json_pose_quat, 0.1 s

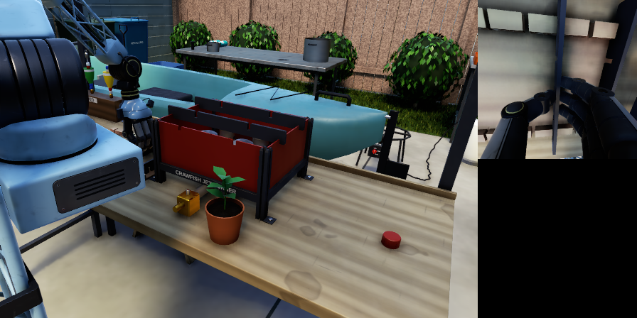R 468 438 51, 2 -12 -99, 24 -96 12, 1, tips 0 -13 175, 30 11 178, 0 11 178, -30 11 177. Base. Camera -96 -614 544, 65 63 -42, 71 -71 3
{"arm": {"position": [0.468, 0.438, 0.051], "rotation": [0.061, 0.991, 0.119, 0.005], "gripper": 0.001, "thumb": [0.000, -0.013, 0.175], "index": [0.030, 0.011, 0.178], "middle": [0.000, 0.011, 0.178], "ring": [-0.030, 0.011, 0.177]}, "base": [0.000, 0.000, 0.000]}

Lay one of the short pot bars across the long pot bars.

{"arm": {"position": [0.468, 0.437, 0.070], "gripper": 0.000, "thumb": [0.000, 0.014, 0.160], "index": [0.030, -0.003, 0.171], "middle": [0.000, -0.004, 0.171], "ring": [-0.030, -0.003, 0.171]}}
